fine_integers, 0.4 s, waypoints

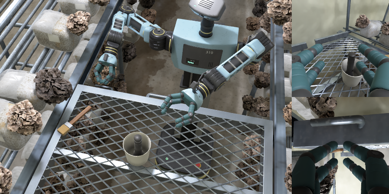R 391 -442 1366, 85 -6 -52, 9 100 3, 8, tips 19 -12 131, 19 13 131, -19 13 131, -19 -13 131. L 677 -64 1596, 80 -59 -15, -59 -81 1, 62, tips 19 39 131, 19 -39 131, -19 -39 131, -19 39 131. Camera 1357 9 2560, -60 -15 -78, -24 97 0
39109,-44215,136607,1129,21128,-219,848,1860,-1192,13129,1857,1275,13107,-1857,1275,13107,-1857,-1276,13108,67735,-6352,159616,20135,-6508,17204,6162,1857,3913,13123,1857,-3869,13122,-1857,-3907,13147,-1857,3929,13092

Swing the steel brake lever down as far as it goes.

38951,-45712,134356,510,19647,141,5,1860,-519,13126,1857,484,13107,-1857,484,13107,-1857,-485,13107,67790,-6375,159639,20137,-6513,17204,6184,1857,3936,13124,1857,-3880,13124,-1857,-3946,13147,-1857,3938,13157
